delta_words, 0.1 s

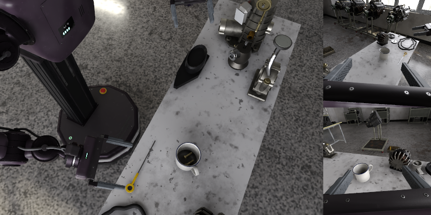R -97 711 169, 94 33 -12, -12 0 -99, 110. L 115 633 636, 14 33 -93, -99 3 -14, 110. Camera 1747, 1 90 44, 100 -1 0

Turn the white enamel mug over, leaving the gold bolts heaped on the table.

R right 30 down 12 away 27 tipaway 2 cw 9 tipleft 3 L right 0 tipaway 0
